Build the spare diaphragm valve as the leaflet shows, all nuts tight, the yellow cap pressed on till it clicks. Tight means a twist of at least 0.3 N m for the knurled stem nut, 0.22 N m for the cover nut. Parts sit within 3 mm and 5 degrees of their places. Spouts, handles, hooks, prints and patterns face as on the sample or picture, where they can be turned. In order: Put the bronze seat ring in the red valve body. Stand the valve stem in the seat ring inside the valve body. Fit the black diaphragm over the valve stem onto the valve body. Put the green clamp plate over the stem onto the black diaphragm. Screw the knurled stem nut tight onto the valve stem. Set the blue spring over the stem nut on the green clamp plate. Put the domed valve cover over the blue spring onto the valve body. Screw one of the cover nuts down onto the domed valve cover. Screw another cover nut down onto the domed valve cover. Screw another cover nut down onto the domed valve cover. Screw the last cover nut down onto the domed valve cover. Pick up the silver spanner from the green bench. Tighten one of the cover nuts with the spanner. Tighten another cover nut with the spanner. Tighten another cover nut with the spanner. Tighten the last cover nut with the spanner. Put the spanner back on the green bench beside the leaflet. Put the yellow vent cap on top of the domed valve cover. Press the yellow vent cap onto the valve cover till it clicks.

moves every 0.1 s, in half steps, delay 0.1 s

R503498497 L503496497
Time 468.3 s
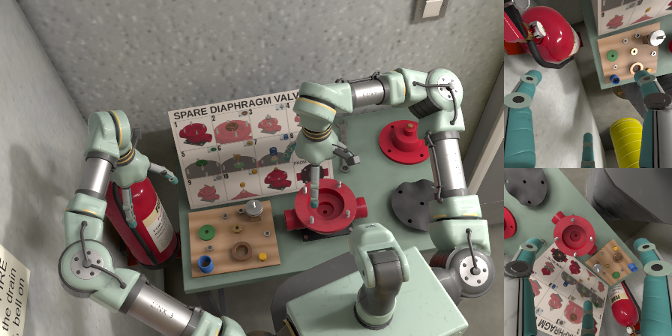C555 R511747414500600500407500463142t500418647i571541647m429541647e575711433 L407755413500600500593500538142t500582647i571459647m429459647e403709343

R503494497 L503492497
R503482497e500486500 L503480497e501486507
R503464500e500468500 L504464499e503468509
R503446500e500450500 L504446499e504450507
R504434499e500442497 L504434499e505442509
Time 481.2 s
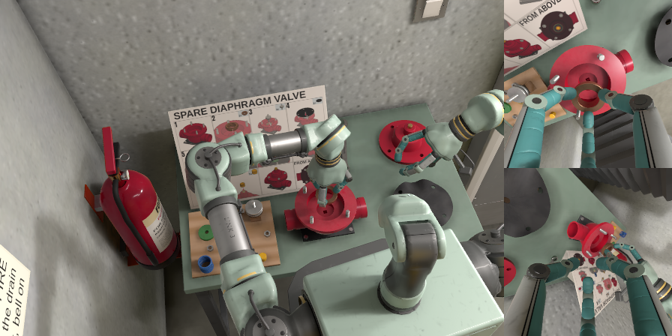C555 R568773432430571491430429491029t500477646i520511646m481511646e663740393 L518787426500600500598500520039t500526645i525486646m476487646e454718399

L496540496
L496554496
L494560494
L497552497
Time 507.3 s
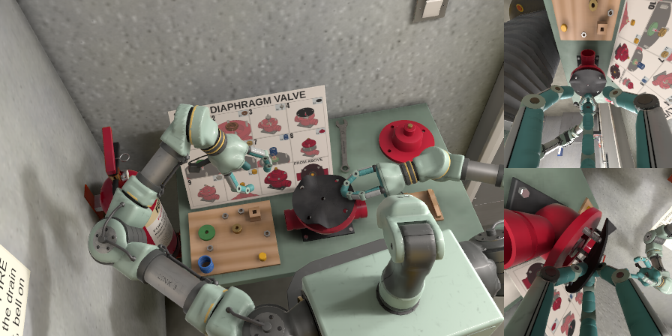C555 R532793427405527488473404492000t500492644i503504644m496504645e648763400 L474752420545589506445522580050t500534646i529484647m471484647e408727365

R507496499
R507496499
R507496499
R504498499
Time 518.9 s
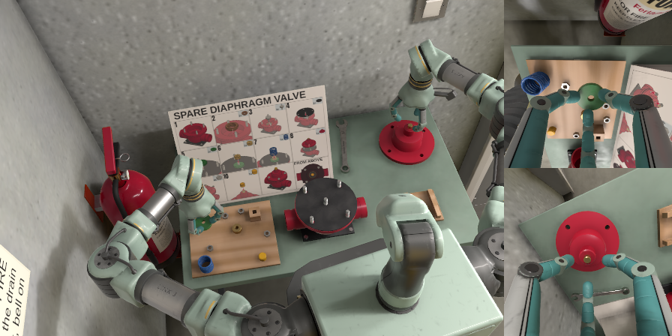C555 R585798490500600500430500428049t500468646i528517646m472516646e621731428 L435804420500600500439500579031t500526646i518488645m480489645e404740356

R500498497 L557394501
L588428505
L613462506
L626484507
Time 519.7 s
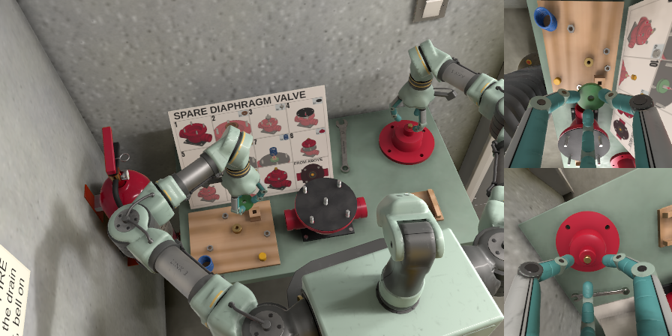C555 R585798490500600500430500428049t500468646i528517646m472516646e621731428 L468787422500600500439500580031t500526646i518488645m480489645e414732373

L630496506
L629496505
L627498506
L627498506
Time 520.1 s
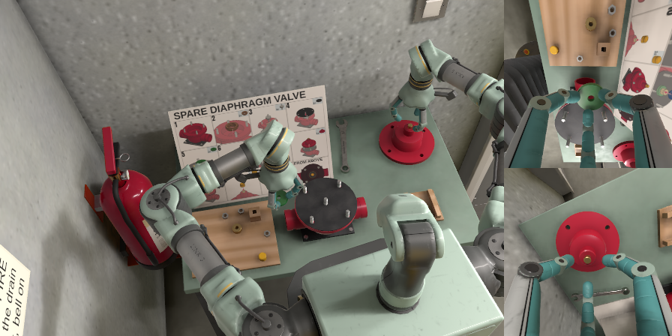C555 R585798490499600500430500428049t500468646i528517646m472516646e621731428 L491787424500600500439500579031t500526646i518488645m480489645e429734386

L622498506
L612496504
L588496502
L558496500
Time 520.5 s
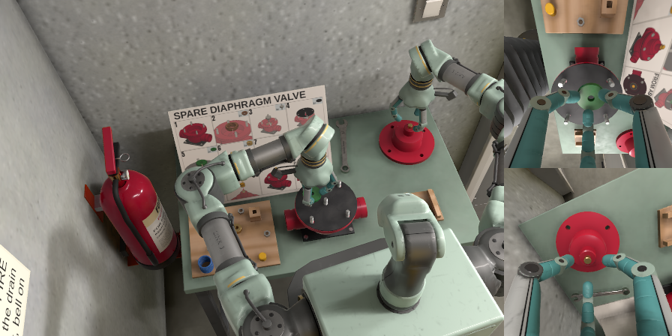C555 R585798490499600500430500428049t500468646i528517646m472516646e621731428 L512787425500600500439500580031t500526646i518488645m480489645e446735396

L530498499
hold
hold
hold
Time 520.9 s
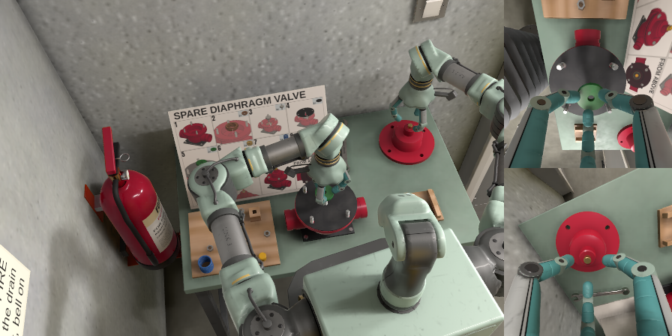C555 R585798490499600500430500428049t500468646i528517646m472516646e621731428 L518787426500600500439500579031t500526646i518488645m480489645e453735399

L500496497
hold
L502500493
L503508492500500503500
L505514487498500504500
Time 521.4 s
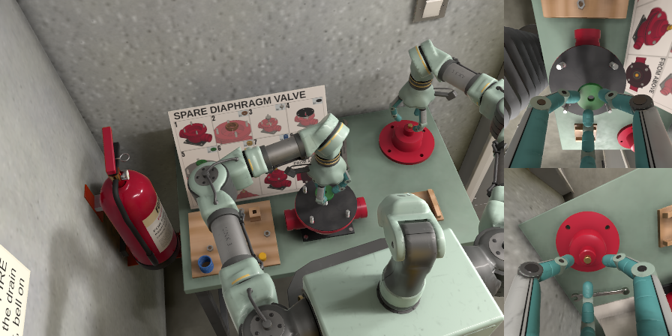C555 R585798490499600500430500428049t500468646i528517646m472516646e621731428 L518787426500600500439500579031t500526646i518488645m480489645e453735399

L504518490497500506500
L502516493
L499516496
L497512497
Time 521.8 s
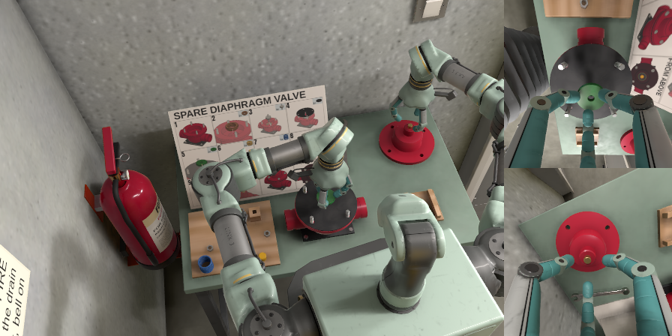C555 R585798490499600500430500428049t500468646i528517646m472516646e621731428 L519790424497600499439500579031t500526646i518488645m480489645e455737399

hold
hold
hold
hold
hold
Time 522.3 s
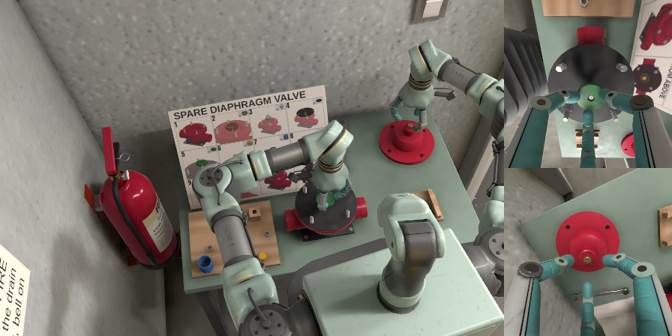C555 R585798490499600500430500428049t500468646i528517646m472516646e621731428 L519792424497600499439499579031t500526646i518488645m480489645e455738399

hold
L499496496
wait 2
L499508496
L499518496
L499526496
L497524497
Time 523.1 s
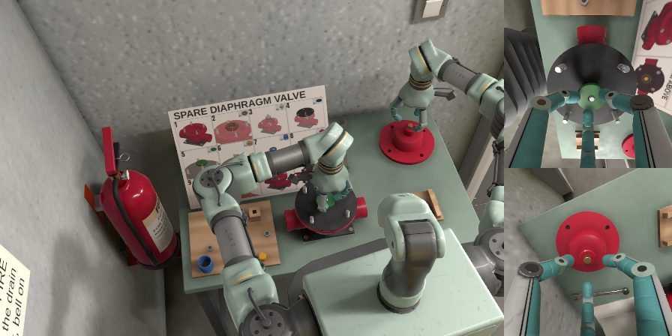C555 R585798490499600500430500428049t500468646i528517646m472516646e621731428 L519794424497600499439499580031t500527646i518488645m481489645e455739399

L497516497
hold
hold
hold
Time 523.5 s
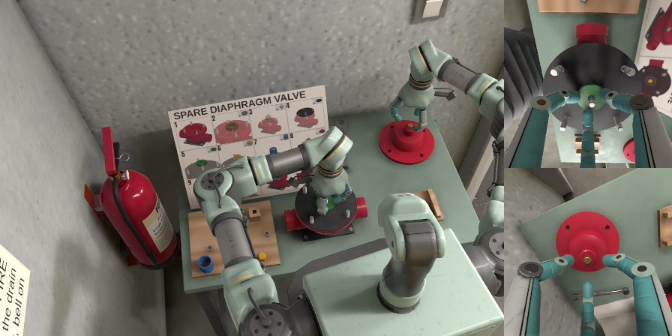C555 R585798490499600500430500428049t500468646i528517646m472516646e621731428 L519797424497600499439499579031t500527646i518488645m481489645e455741399

Lm514508493
Lt500491497i491506496m510506496
L500494497t500496499i499502499m502501499
L500478497t500501501i505498502m496498502
L494458497500496500500i506498502m495497502
L469442496500478500500m495497502
L436440494500456500500e445480483
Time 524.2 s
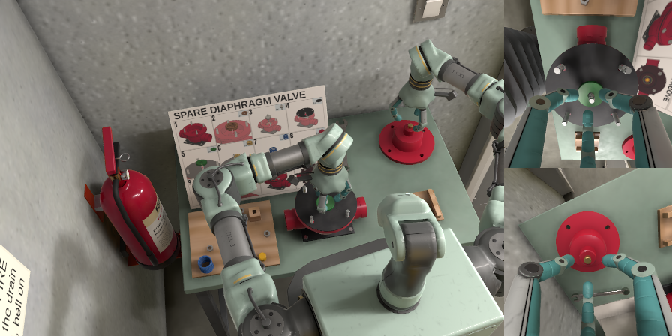C555 R585798490499600500430500428049t500468646i528517646m472516646e621731428 L518793424497600499438499579036t500527647i522487646m477487646e455740399

L400456493501436499500m499500500e420498468
L377476493501426499500
L366492492501422499500
L363498492500420500500
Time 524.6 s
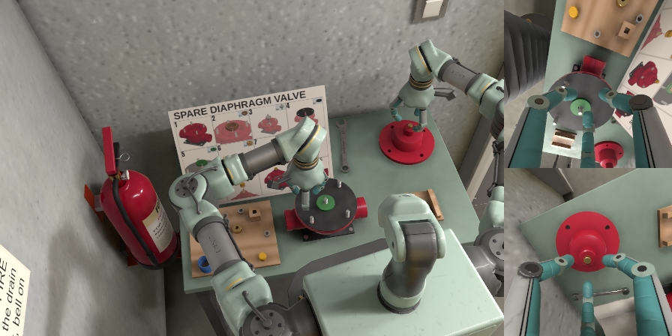C555 R585798490499600500430500428049t500468646i528517646m472516646e621731428 L502787423498600499414499551039t500527647i524486647m476486647e443738394

L366498492500420500500
L366498492500420500500
L366500492501420499500
L367506491501420501500e425506427
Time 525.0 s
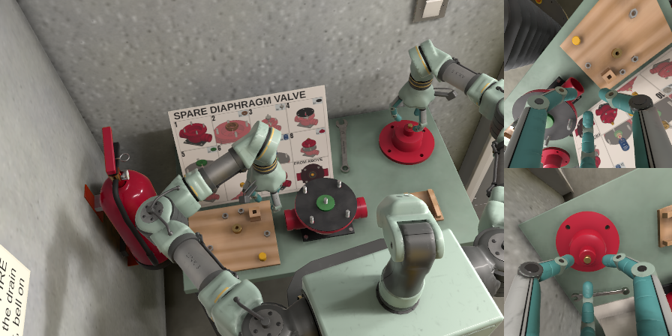C555 R585798490499600500430500428049t500468646i528517646m472516646e621731428 L478787422500600498400500505039t500527647i524486647m476486647e425740383

L383534493501420501500e441522432
L405568493501422501500
L438602496501426501500e481568454
L463614496501434501500e498570469
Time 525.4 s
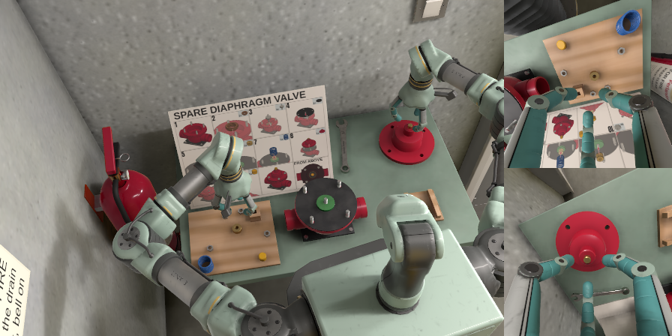C555 R585798490499600500430500428049t500468646i528517646m472516646e621731428 L459794422500600499409500458039t500527647i524487647m476486647e414744370

L484600498501456501500
L494574497
L500542497
hold
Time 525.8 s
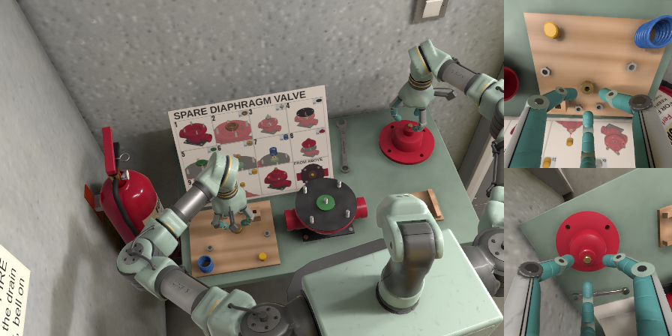C555 R585798490499600500430500428049t500468646i528517646m472516646e621731428 L455811422500600499423500436039t500527647i524487647m476486647e414755365

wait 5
L501496499
hold
hold
hold
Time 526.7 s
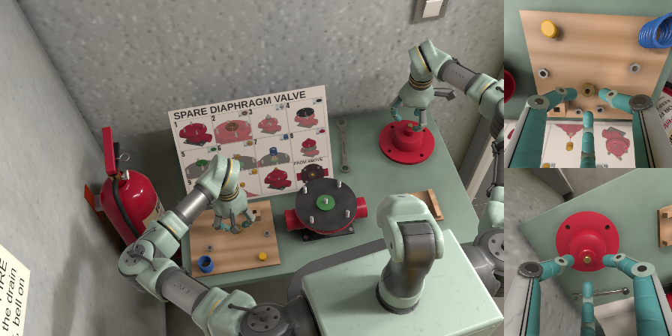C555 R585798490499600500430500428049t500468646i528517646m472516646e621731428 L456812422500600500423500437039t500527647i524487647m476486647e414756365

L500510497
L501522499
L503536497
L503538497
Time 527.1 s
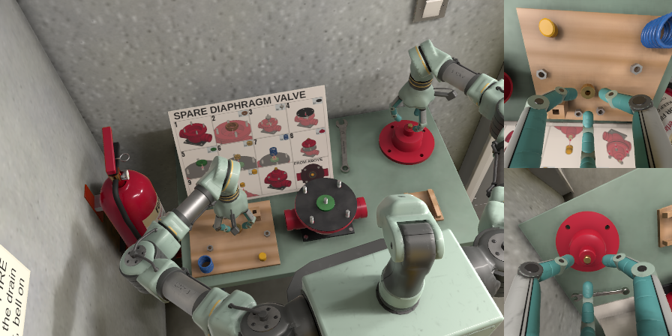C555 R585798490499600500430500428049t500468646i528517646m472516646e621731428 L456815422500600500423500437039t500527647i524487647m476486647e414757365

L502534496
L500524497
L499512499
hold
